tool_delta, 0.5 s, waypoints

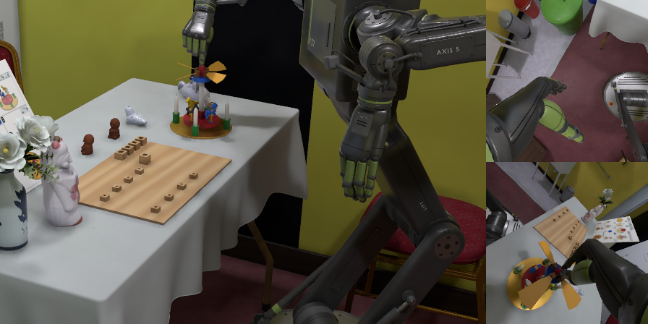R -81 688 2241, -2 100 -1, -23 -2 -97, 0, tips 15 40 124, 17 50 125, 6 44 68, -10 41 61, -21 40 55. L 263 606 1359, 38 83 42, 55 -56 62, 96, tips 15 12 123, 21 -106 124, 4 -106 125, -13 -107 122, -28 -104 102. Base. Camera 1635, 2 41 91, 100 -6 0

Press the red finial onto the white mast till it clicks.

R501499503500500500500t501506498i500495499m500500501r500499501l501500501 L500500500500500500500 B500500500
